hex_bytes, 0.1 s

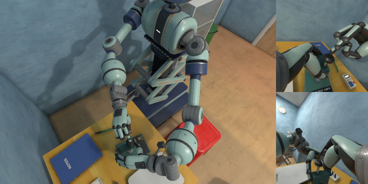R -13 633 187, 33 65 -69, -20 -66 -72, 0, tips 21 44 80, 17 48 125, 6 44 75, -10 40 66. L -23 710 176, -33 64 69, 90 0 43, 67, tips 15 -10 125, 21 -92 125, 4 -92 125, -12 -92 122. Camera 828, 3 83 56, 100 -3 0

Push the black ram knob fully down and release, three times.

7CA7A185A800800800FFF800800800800800800800800800800800800800800800800800800749800800800800800800800800800800800800
